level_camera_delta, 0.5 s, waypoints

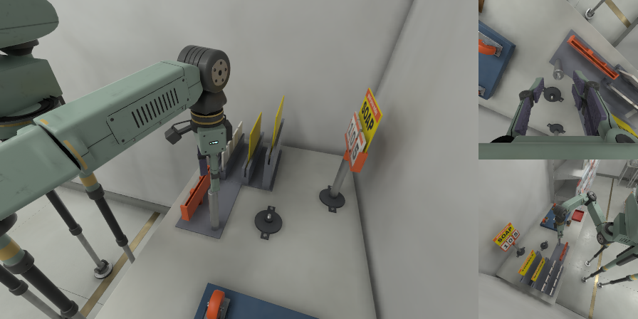R -57 360 403, 0 100 0, -33 0 94, 51. Base. Camera 562, 1 61 79, 100 -2 0

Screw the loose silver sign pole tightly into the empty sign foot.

R500582501501499501488 B500500500
